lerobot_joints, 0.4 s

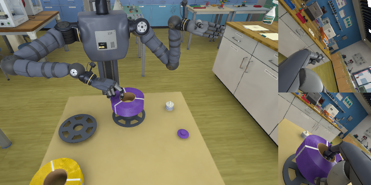R joints 74 48 -85 120 60 -31 20, 479 -6 111, 19 35 -92, 42 81 40, 43, tips 16 16 125, 24 74 125, 7 74 125, -10 43 56, -22 42 51. L joints 20 38 33 144 11 -90 117, 439 477 402, 100 -3 10, -4 -99 15, 96, tips 15 12 123, 21 -106 124, 4 -106 125, -13 -107 122, -28 -104 102. Torso joints 620. Base. Camera 1108 -57 621, -76 21 -61, 26 97 1
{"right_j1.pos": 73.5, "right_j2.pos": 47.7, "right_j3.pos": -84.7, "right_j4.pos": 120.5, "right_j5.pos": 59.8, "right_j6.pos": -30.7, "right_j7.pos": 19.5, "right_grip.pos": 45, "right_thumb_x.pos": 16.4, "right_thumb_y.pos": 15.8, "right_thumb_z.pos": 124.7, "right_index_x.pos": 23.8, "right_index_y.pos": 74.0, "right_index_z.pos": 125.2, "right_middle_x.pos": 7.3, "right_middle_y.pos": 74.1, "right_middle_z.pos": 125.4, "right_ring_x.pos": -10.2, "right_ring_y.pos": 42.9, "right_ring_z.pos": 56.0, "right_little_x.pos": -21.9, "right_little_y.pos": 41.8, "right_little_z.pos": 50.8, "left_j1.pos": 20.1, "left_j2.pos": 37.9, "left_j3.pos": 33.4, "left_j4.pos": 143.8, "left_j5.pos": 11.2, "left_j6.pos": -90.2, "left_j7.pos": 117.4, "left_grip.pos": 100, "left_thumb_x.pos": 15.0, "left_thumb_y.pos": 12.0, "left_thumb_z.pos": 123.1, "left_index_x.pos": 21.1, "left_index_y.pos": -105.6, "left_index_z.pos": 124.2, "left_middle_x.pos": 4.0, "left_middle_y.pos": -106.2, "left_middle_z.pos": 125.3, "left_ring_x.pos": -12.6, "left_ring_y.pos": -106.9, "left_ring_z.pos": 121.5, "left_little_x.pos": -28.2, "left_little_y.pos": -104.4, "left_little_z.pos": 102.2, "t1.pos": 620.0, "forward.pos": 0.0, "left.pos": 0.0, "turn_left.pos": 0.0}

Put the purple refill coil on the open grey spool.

{"right_j1.pos": 71.7, "right_j2.pos": 47.7, "right_j3.pos": -84.4, "right_j4.pos": 120.5, "right_j5.pos": 57.4, "right_j6.pos": -29.6, "right_j7.pos": 20.2, "right_grip.pos": 30, "right_thumb_x.pos": 21.4, "right_thumb_y.pos": 63.0, "right_thumb_z.pos": 106.5, "right_index_x.pos": 21.4, "right_index_y.pos": 50.7, "right_index_z.pos": 118.3, "right_middle_x.pos": 5.5, "right_middle_y.pos": 50.9, "right_middle_z.pos": 116.3, "right_ring_x.pos": -10.6, "right_ring_y.pos": 42.4, "right_ring_z.pos": 55.8, "right_little_x.pos": -21.3, "right_little_y.pos": 41.0, "right_little_z.pos": 51.5, "left_j1.pos": 20.0, "left_j2.pos": 37.9, "left_j3.pos": 33.6, "left_j4.pos": 143.9, "left_j5.pos": 11.3, "left_j6.pos": -90.3, "left_j7.pos": 117.3, "left_grip.pos": 100, "left_thumb_x.pos": 15.0, "left_thumb_y.pos": 12.0, "left_thumb_z.pos": 123.1, "left_index_x.pos": 21.1, "left_index_y.pos": -105.6, "left_index_z.pos": 124.2, "left_middle_x.pos": 4.0, "left_middle_y.pos": -106.2, "left_middle_z.pos": 125.3, "left_ring_x.pos": -12.6, "left_ring_y.pos": -106.9, "left_ring_z.pos": 121.5, "left_little_x.pos": -28.2, "left_little_y.pos": -104.4, "left_little_z.pos": 102.2, "t1.pos": 620.3, "forward.pos": 0.0, "left.pos": 0.0, "turn_left.pos": 0.0}
